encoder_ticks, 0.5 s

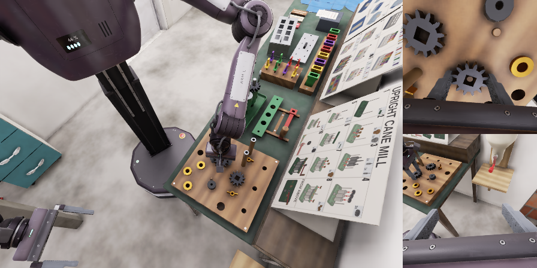R joints 52 87 -90 106 -10 23 55, 462 -284 213, 47 67 -57, 82 -57 0, 110. L joints 60 38 -102 83 -56 -20 89, 425 196 13, 0 1 -100, -67 -74 -1, 60. Torso joints 828. Base. Camera 680 18 766, -47 20 -86, 53 84 -9
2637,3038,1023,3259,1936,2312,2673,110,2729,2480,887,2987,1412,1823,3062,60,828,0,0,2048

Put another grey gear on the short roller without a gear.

2637,3039,1023,3260,1937,2312,2672,110,2744,2500,899,3025,1384,1818,3080,47,828,0,0,2048
